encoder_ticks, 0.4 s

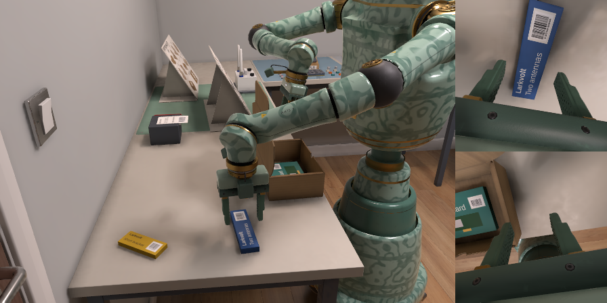R joints 81 24 -95 127 98 -116 149, 354 -61 936, 24 -3 -97, -12 -99 0, 50. L joints 83 31 -101 50 116 -83 -51, 597 316 851, -1 1 -100, -100 8 1, 67. Torso joints 349. Base. Camera 781 1019 1370, -19 -88 -43, -97 23 -4
2972,2318,969,3491,3166,724,3745,50,2996,2399,903,2615,3369,1104,1469,67,349,0,0,2048

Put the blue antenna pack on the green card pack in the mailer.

2972,2318,969,3491,3166,724,3744,50,2944,2357,915,2543,3346,1147,1433,62,349,0,0,2048
